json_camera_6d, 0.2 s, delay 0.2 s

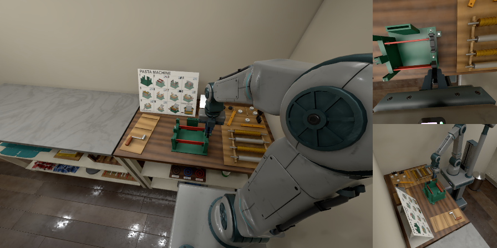R 109 31 615, 0 65 76, 99 11 -9, 11. Base. Camera 657, 0 -66 -75
{"arm": {"position": [0.109, 0.031, 0.615], "rotation": [0.141, -0.748, 0.648, 0.990, 0.108, -0.092], "gripper": 0.011}, "base": [0.000, 0.000, 0.000]}

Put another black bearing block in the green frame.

{"arm": {"position": [0.108, 0.039, 0.624], "rotation": [0.135, -0.749, 0.649, 0.991, 0.103, -0.088], "gripper": 0.000}, "base": [0.000, 0.000, 0.000]}
